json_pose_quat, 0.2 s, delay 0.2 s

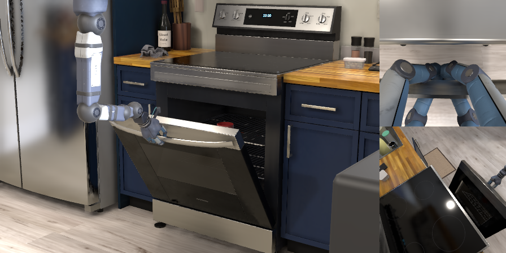R 414 12 621, 72 2 -69, -47 -72 -51, 2, tips 0 -12 144, 6 -3 145, 0 6 145, -5 -3 145. Base. Camera -1655 -1793 1342, 76 60 -23, 62 -78 0
{"arm": {"position": [0.414, 0.012, 0.621], "rotation": [0.156, -0.855, 0.340, -0.360], "gripper": 0.002, "thumb": [0.000, -0.012, 0.144], "index": [0.006, -0.003, 0.145], "middle": [0.000, 0.006, 0.145], "ring": [-0.005, -0.003, 0.145]}, "base": [0.000, 0.000, 0.000]}

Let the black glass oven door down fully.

{"arm": {"position": [0.378, 0.012, 0.590], "rotation": [0.153, -0.857, 0.341, -0.355], "gripper": 0.000, "thumb": [0.000, 0.005, 0.133], "index": [-0.022, 0.000, 0.124], "middle": [0.000, -0.022, 0.124], "ring": [0.021, 0.000, 0.124]}}
